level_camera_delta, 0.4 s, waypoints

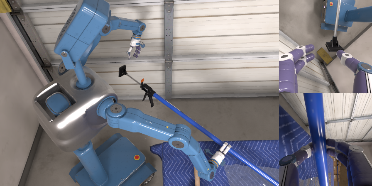R 398 1360 629, 67 19 72, 19 -98 8, 23, tips 0 -33 148, 12 8 142, -12 8 142. L -162 1209 1296, -29 92 -25, -62 -38 -69, 50, tips 0 34 146, 12 -33 147, -12 -33 147. Camera 2216, -7 78 62, 100 9 0

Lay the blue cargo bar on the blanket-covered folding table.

R504512455494500504485t500536487i500495498m500495499 L498499501500500500501t500501500i500500500m500500500
